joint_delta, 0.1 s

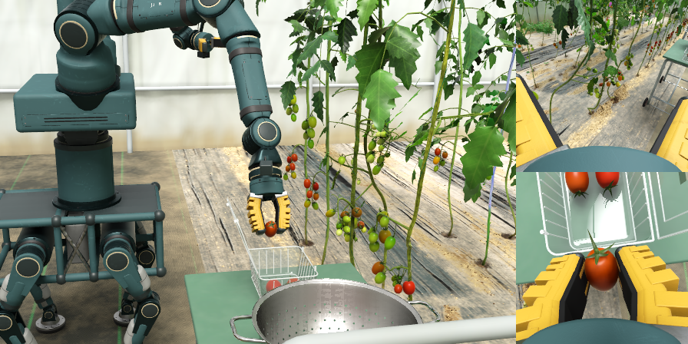R joints 20 67 -45 85 139 -6 101, 438 -658 645, 0 -55 -83, -100 1 0, 22. L joints 52 38 0 97 65 86 28, 486 422 907, 56 -82 -7, -83 -56 -4, 87. Torso joints 19. Camera 168 -1842 1126, 19 94 -29, 98 -20 2

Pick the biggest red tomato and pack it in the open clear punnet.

R608479621415476434424493 L500500500500500500500501
